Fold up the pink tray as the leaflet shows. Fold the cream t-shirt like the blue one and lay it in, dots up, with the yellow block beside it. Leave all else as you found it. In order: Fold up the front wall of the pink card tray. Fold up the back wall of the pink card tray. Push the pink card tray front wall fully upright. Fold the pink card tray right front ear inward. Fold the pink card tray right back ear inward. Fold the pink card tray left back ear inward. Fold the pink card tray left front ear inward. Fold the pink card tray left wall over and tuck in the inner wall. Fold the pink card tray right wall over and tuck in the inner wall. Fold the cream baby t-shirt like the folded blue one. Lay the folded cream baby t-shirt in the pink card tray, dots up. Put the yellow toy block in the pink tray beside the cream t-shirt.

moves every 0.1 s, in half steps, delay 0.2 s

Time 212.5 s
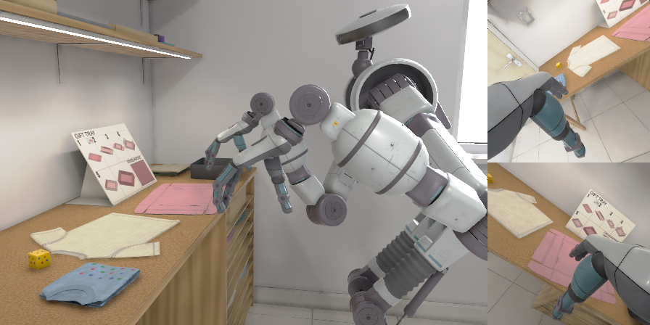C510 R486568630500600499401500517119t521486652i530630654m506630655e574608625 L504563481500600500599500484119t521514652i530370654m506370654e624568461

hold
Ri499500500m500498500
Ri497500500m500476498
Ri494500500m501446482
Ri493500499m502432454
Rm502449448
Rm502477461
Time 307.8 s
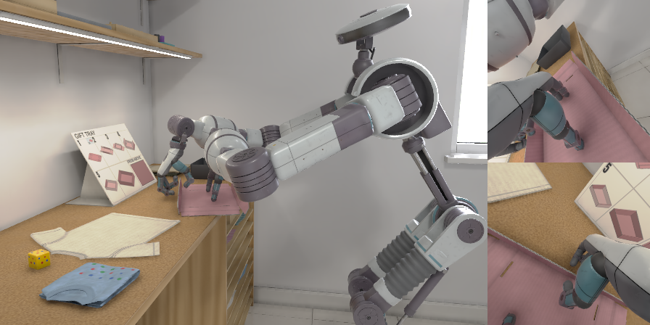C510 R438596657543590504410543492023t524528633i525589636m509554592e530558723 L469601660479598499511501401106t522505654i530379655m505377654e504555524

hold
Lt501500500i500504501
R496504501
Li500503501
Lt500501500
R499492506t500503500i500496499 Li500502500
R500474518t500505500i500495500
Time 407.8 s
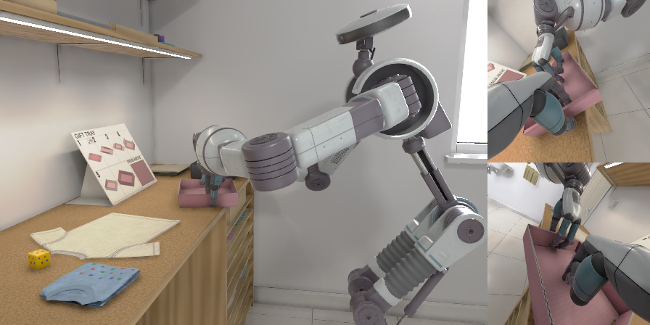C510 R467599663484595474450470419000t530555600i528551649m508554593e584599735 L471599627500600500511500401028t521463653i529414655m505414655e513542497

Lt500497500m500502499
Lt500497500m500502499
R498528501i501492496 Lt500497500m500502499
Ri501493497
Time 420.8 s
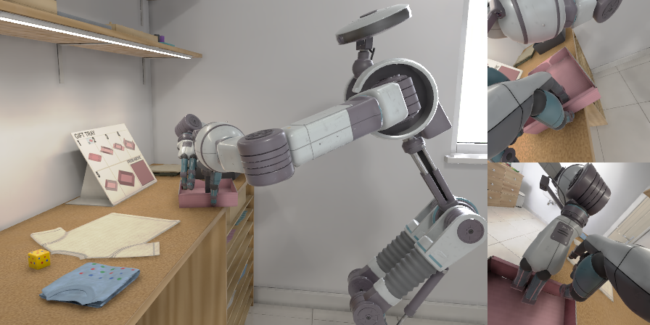C510 R451582624500597476500476403048t522527653i530624655m506568655e539581709 L471599626501600493512493401004t523447651i530423654m506421653e511539499

Rt500503500
hold
Rt499503500
Rt499503500
Rt500503500
Rt500503500
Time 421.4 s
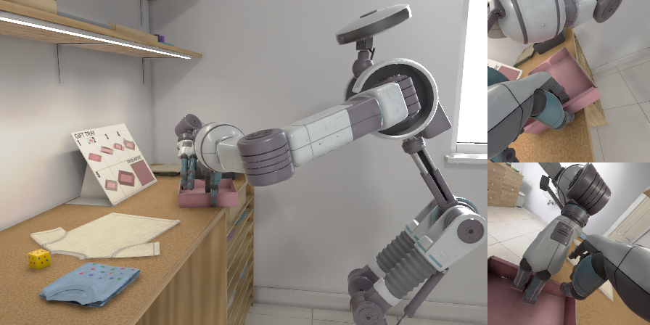C510 R451582624500597476500476403042t522532653i530624655m506565655e539581709 L471599626501600493512493401004t523447651i530423654m506421653e511539499

Rt500503500
Rt500503500
Rt500503500
Rt500503500
Rt500503500
Rt500503500
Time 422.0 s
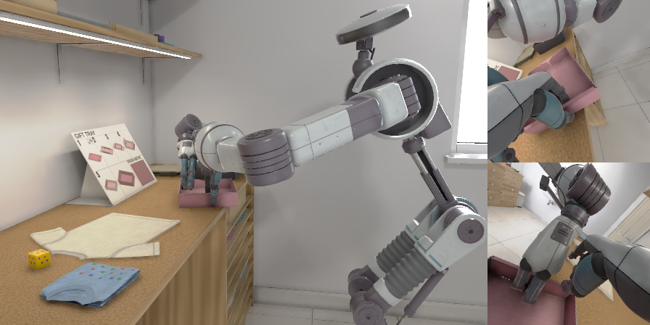C510 R451582624500597476500476403036t522538653i530624655m506565655e539581709 L471599626501600493512493401004t523447651i530423654m506421653e511539499

Rt500503500
Rt500503500
Rt500503500
hold
Rt499503500
hold
Rt500503500
Rt500503500
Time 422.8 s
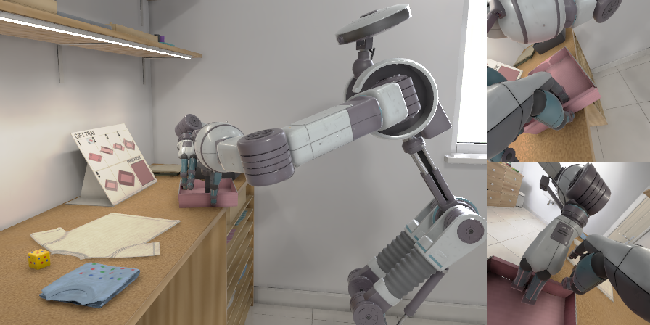C510 R451582624500597476500476403030t522543653i530624655m506565655e539581709 L471599626501600493512493401004t523447651i530423654m506421653e511539499

Rt500503500 Lt501481492i500509498
Rt500503500
Rt500503500
Rt500503500
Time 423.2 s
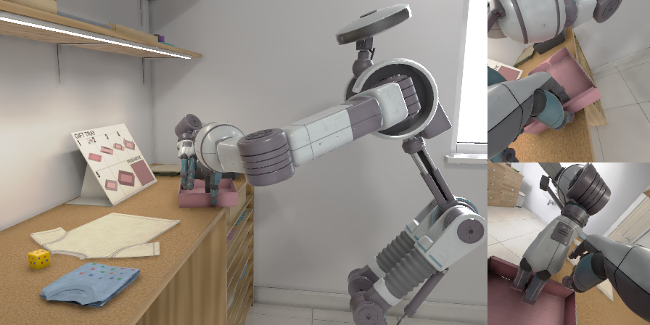C510 R451582624500597476500476403027t521547653i530624655m506565655e539581709 L471599626501600493512493401004t523447651i530423654m506421653e511539499

Rt500503500
Rt500502499i500501500m500498499
Rt501512495i500493502m500495498
Rt500501500i500501499m499500500
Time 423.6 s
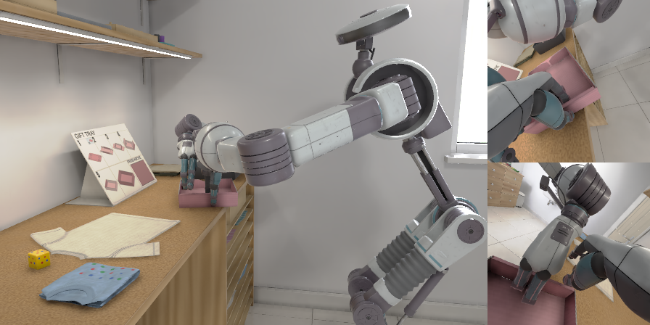C510 R451582624500597476500476403023t522551653i530624655m506564655e539581709 L471599626501600493512493401004t523447651i530422654m506421653e511539499

Ri500500499
Rt499496502
Rm500501500
hold
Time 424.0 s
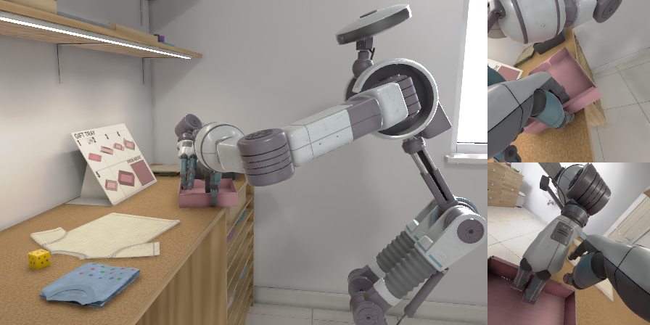C510 R451582624500597476500476403018t522553653i529619657m505564654e539581709 L471599626501600493512493401004t523447651i530422654m506421653e511539499

hold
Rt500508497i500504499m501497499
Rt502521492i500495501m501493497
Rt500499500i500507498m500500501
Ri501505498m500501501
Ri501508497m500502501
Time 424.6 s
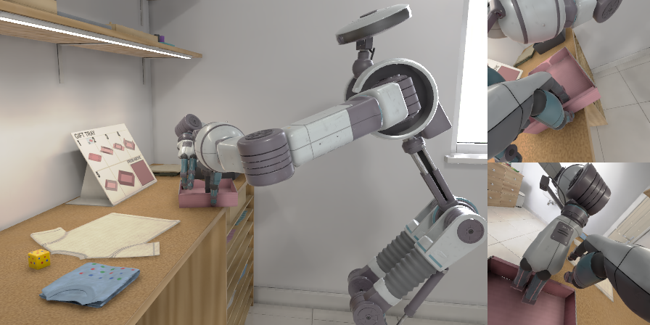C510 R451582624500597476500476403005t524563650i529615658m506562654e539581709 L471599626501600493512493401004t523447651i530422654m506421653e511539499

Rt498494502i500505498
Ri500505498
Ri500505498
Rt500508497i500504499m500497498
Rt502521492i500494501m500493496
Rt504531485i500485502m501489494
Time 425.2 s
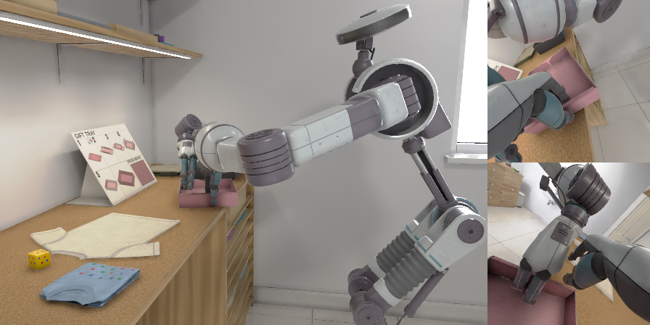C510 R451582624500597476500476403019t522552653i529618657m506564655e539581709 L471599626501600493512493401004t523447651i530422654m506421653e511539499

Rt503523489i500488502m501491496
Rt500505497i500501499m500497498
Rt497489505i500513498m499503501
Rt496482509i500517497m499505503
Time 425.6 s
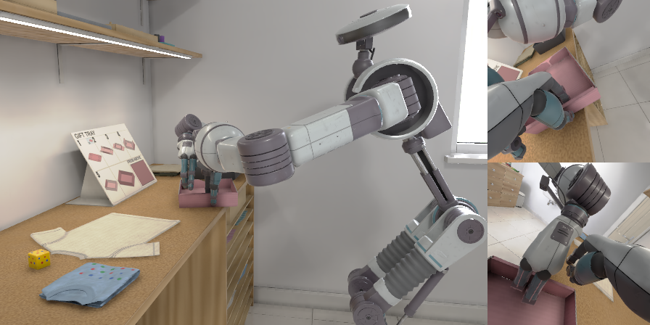C510 R451582624500597476500476403000t526578642i529602659m507556650e539581709 L471599626501600493512493401004t523447651i530422654m506421653e511539499

Rt497480509i501519497m500507504
Rt499496502i500507499m500501501
Rt499495502i500506499m500502501
Rt498490503i500506498m500504501
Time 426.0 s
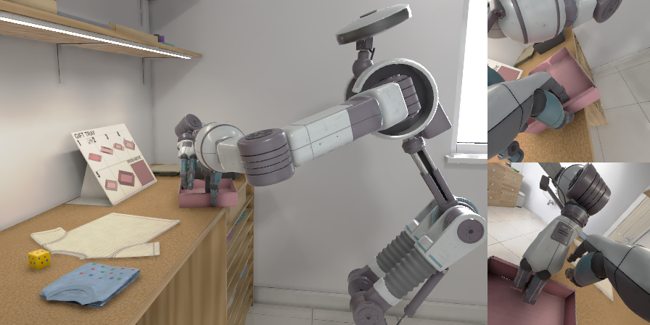C510 R451582624500597476500476403007t524562650i530619657m506560653e539581709 L471599626501600493512493401004t523447651i530422654m506421653e511539499

Ri500504498m500504502
Ri500501499
Ri500497499
Ri500496500
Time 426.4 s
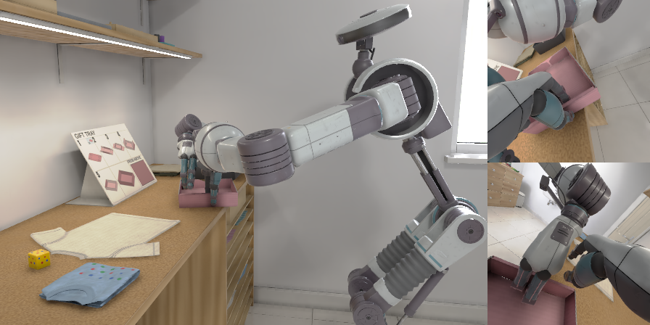C510 R451582624500597476500476403018t523555652i530623655m506563654e539581709 L471599626501600493512493401004t523447651i530422654m506421653e511539499

Ri500497500
Ri500495500
Rt499500500
Ri500496500
Ri500496500
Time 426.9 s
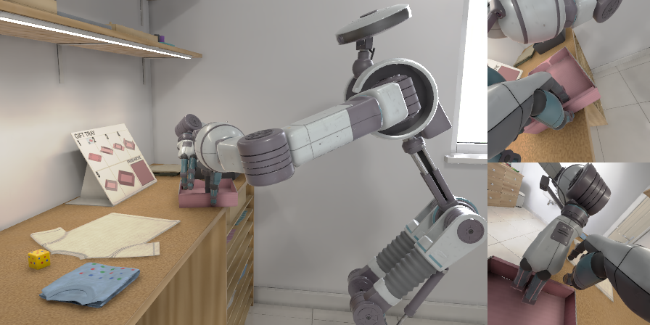C510 R451582624500597476500476403018t522552653i529617655m506564655e539581709 L471599626501600493512493401004t523446651i530422654m506421653e511539499

Ri500496500
Ri500496500
Ri500496500
Ri500496500
Ri500496500
Ri500496500
Ri500496500
Ri501496500
Ri501496500
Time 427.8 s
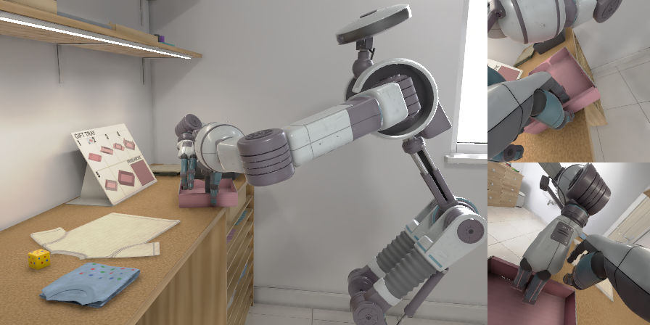C510 R451582624500597476500476403012t522552653i529605655m506564655e539581709 L471599626501600493512493401004t523446651i530422654m506421653e511539499

Ri500495500
Ri500495500
Ri500495500
Ri500495500
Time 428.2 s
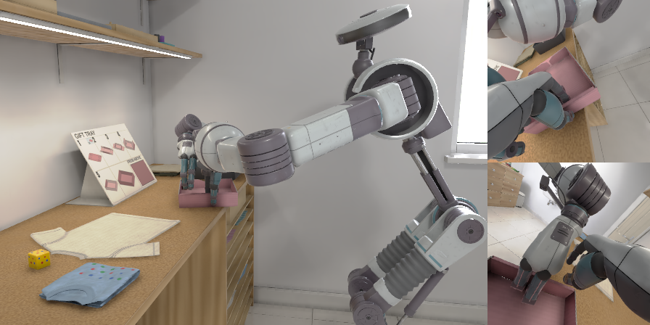C510 R451582624500597476500476403009t522552653i530600655m506564655e539581709 L471599626501600493512493401004t523446651i530422654m506421653e511539499

Ri500495500
Ri500495500
Ri500495500
Ri500494500
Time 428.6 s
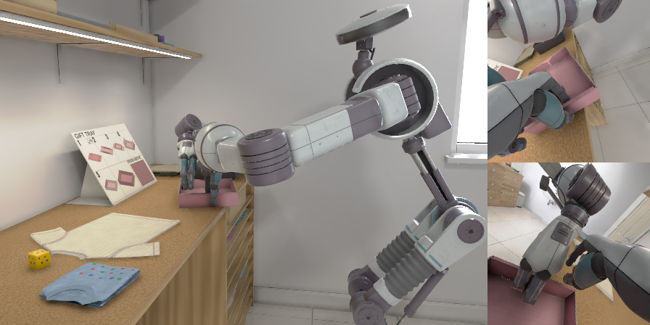C510 R451582624500597476500476403007t522552653i530595655m506564655e539581709 L471599626501600493512493401004t523446651i530422654m506421653e511539499

Ri500494500
R497502500t500491500i500483500m500509500 Lt502481491i499510497
R496502480507500499500t500488500i500487500m500512500
R493502457516500500500t500486500i500494500m500514500
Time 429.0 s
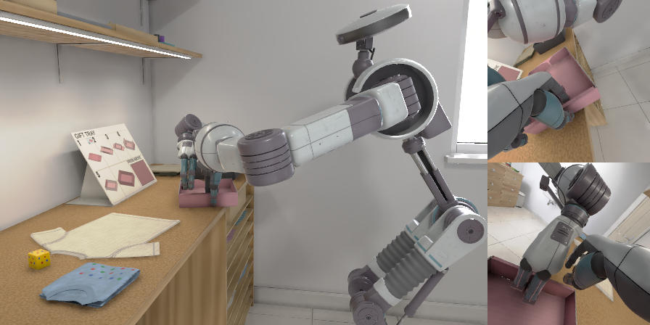C510 R451582624500597476500476403004t521551653i530585655m506565655e539581709 L471599626501600493512493401004t523446651i530422654m506421653e511539499

R493502454t500487500i500505499m500513500
R495506468506500501500t500488500i500510500m500512500
R497510487t500488500i500511500m500512500
R499510496t500488500i500511500m500511500
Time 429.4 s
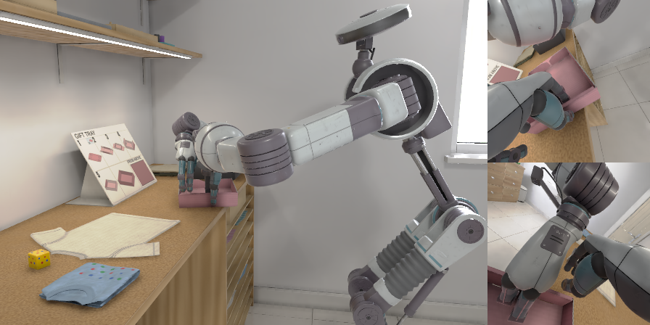C510 R450583617500599483500483401023t521536653i530580655m506580654e535579705 L471600626501600493512493401004t523446650i529422654m506421653e511539499

Rt500488500i500511500m500511500
Rt500489500i500510500m500510500
hold
hold
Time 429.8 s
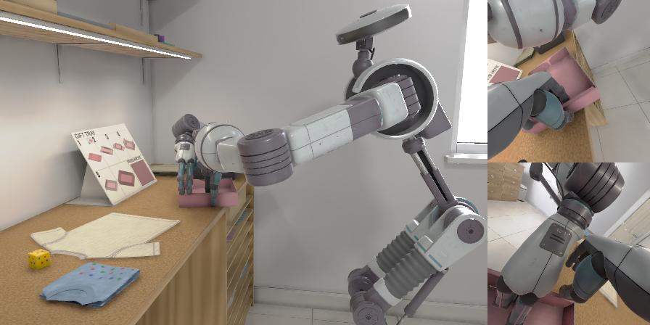C510 R450584616500599483500483401055t521520653i530596655m506596655e535579704 L471600626501600493512493401004t523446650i529422654m506421653e511539499

hold
R498506504
R498512507
R498518507
R498524504
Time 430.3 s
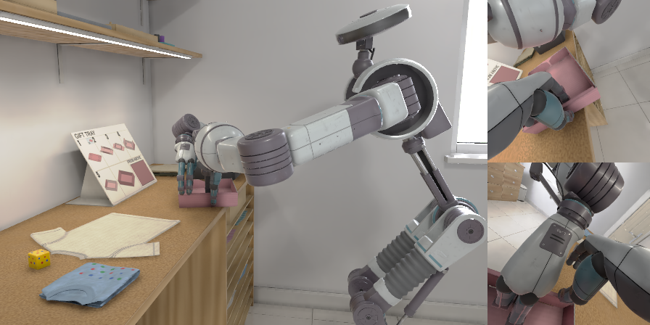C510 R450584616500599483500483401061t521517653i530599655m506599655e535579704 L471600626501600493512493401004t523446650i529422654m506421653e511539499

R498528501
R498532501t500495501
hold
Rt500494502
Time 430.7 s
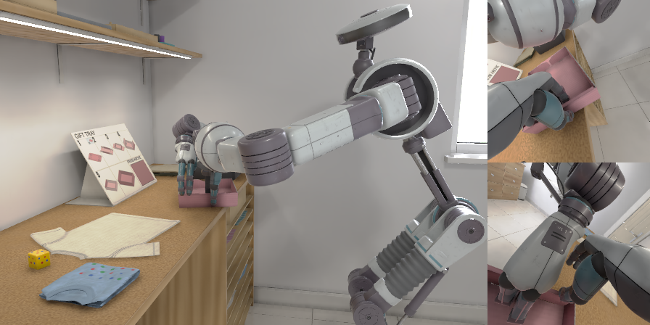C510 R450585617499599484500484401058t521520652i530599655m506599655e535579704 L471600626501600493512493401004t522446650i529422654m506420653e511539499

R497530500t500493502
Rt500492501
R498528501t500491501
R498512510t500490501
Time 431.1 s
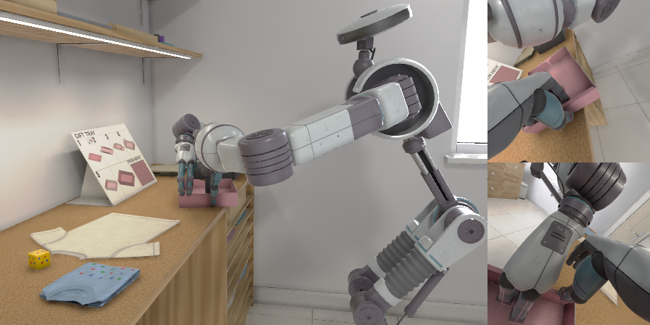C510 R450585617499599486500486401058t522521653i530599655m506599655e535579704 L471600626501600493512493401004t522445650i529421654m506420653e511539499

R495494522 Lt502483493m501504498
R493476539492502499500t500496500
R493464552493504501500t500503499
R493472568491506502500t500505499
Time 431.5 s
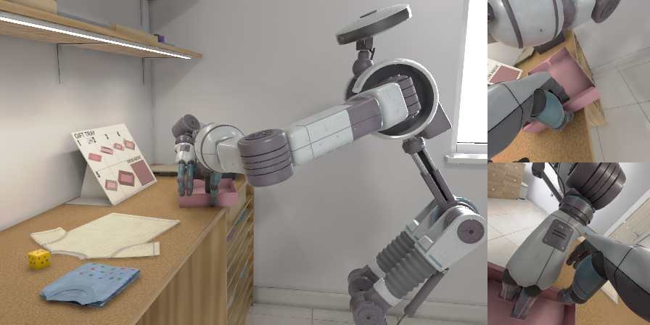C510 R450584620500599484500484401067t521512654i530599655m506599655e535579707 L471600626501600493512493401004t523445650i529421654m506420653e511539499

R492482579490506500500
R490492591490506500500 L500504500
R491498593490508500500 L501498502
R500500588490508500500 L501496502
